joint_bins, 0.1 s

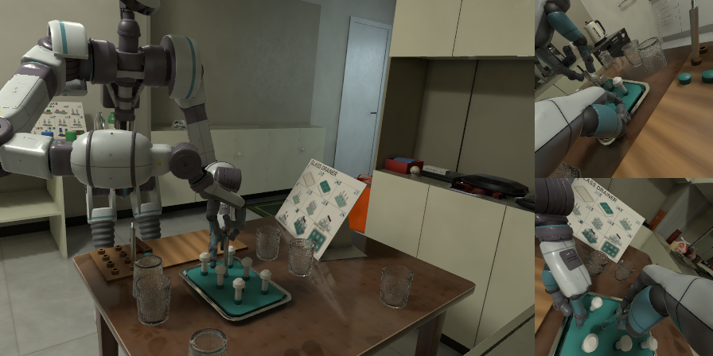R joints 74 27 -81 101 66 -52 -5, 593 133 146, 1 2 -100, 25 97 2, 4, tips 22 40 153, 24 75 154, 9 55 88. L joints -2 19 -7 125 23 -67 -8, 463 175 24, 3 -3 -100, -91 41 -4, 0, tips 45 -95 117, 40 -136 150, 8 -50 80. Torso joints 536. Base. Camera 1494 -330 572, -81 53 -24, 53 85 7

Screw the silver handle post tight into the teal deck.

128 128 128 128 128 128 128 6 124 130 128 132 126 128 128 128 128 128 128 128 128 128 128 128 0 128 128 128 128 128 128 128 128 128 128 128 128 128
